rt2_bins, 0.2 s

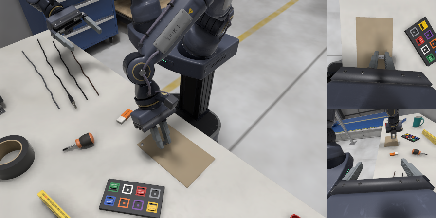R 456 -39 1036, -13 93 -36, 99 11 -6, 110. L 512 385 909, 3 41 -91, 100 -8 0, 17. Camera 816 683 1486, -49 -48 -72, -70 72 0

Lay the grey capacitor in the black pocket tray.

0 128 128 128 128 128 128 0 146 140 132 129 128 97 225
